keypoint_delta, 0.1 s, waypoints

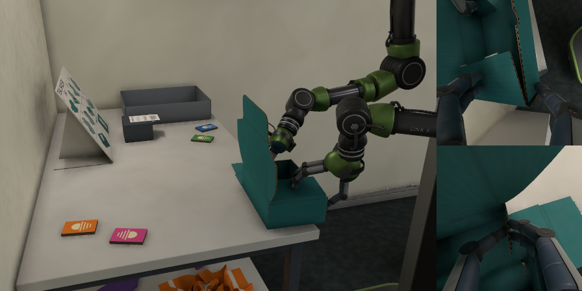R 115 519 1089, -56 83 2, 4 1 100, 0, tips 0 -8 143, 12 5 145, -12 6 146. L 238 499 906, -54 81 24, 82 57 -6, 85, tips 0 51 145, 12 -52 146, -12 -50 147. Base. Camera 1375, 0 38 93, 100 0 0

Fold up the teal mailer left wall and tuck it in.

R501512501505502500504502500t500526484i500480489m500477488 L478504502547506478544543518t500498500i500503501m500500500 B500499500
